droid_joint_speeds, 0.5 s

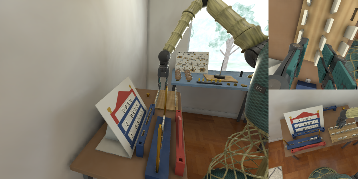R joints 148 36 4 124 -63 -39 -42, 580 -367 144, -1 -2 -100, -99 15 1, 30. Torso joints 614. Camera 670 581 515, 13 -91 -39, -99 -13 -2

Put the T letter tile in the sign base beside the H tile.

[0.30, 0.33, -0.46, -0.02, -0.14, -0.04, -0.37, 0.73, 0.001]
